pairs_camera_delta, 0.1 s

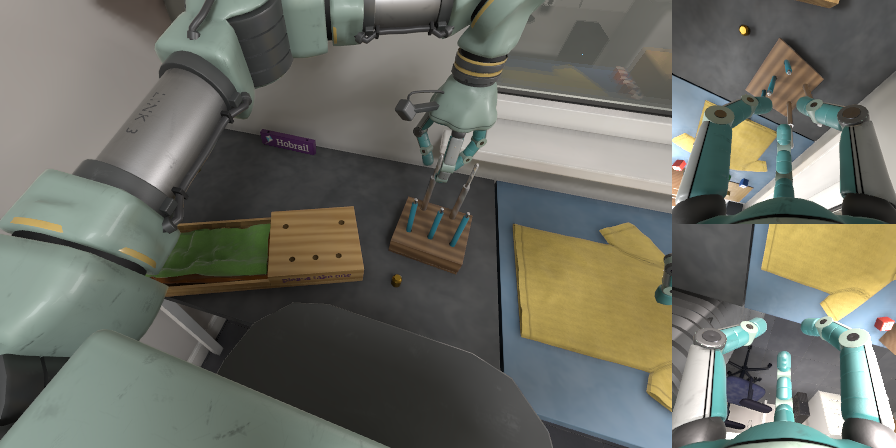R 397 90 320, 0 62 79, 87 38 -30, 44, tips 0 -30 147, 26 15 147, -26 15 147. L 179 -99 505, 0 62 78, -70 -56 44, 32, tips 0 25 146, 20 -12 146, -21 -12 146. Base. Head 19 52. Camera 559, 0 -61 -79

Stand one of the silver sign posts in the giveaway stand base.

R: position x=+0 y=+0 z=+0 grip=+1 thumb thumb_x=+0 thumb_y=+0 thumb_z=+0 index index_x=+0 index_y=+0 index_z=+0 middle middle_x=+0 middle_y=+0 middle_z=+0 | L: position x=+17 y=-40 z=+31 rotation rx=+0.5 ry=-2.2 rz=-2.7 grip=+5 thumb thumb_x=+0 thumb_y=+2 thumb_z=+0 index index_x=+3 index_y=-1 index_z=+1 middle middle_x=-2 middle_y=-1 middle_z=+1 | base forward=+0 left=+0 turn_left=+0.0
